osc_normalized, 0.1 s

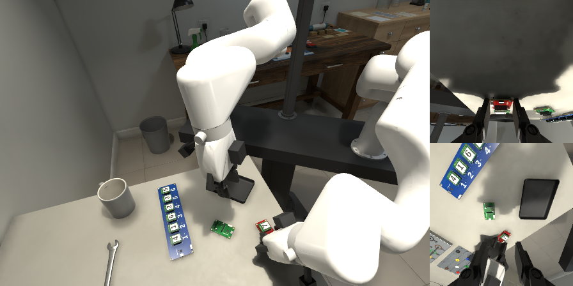R 552 -89 163, 2 17 -99, -99 12 1, 43. L 579 37 29, -42 -39 -82, 68 -73 0, 36. Camera 880 31 586, -70 -30 -65, -35 94 -7

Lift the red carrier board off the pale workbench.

[0.000, 0.000, 0.000, 0.000, 0.000, 0.000, 0.03, 0.003, -0.002, -0.001, 0.000, 0.000, 0.000, 1.00]
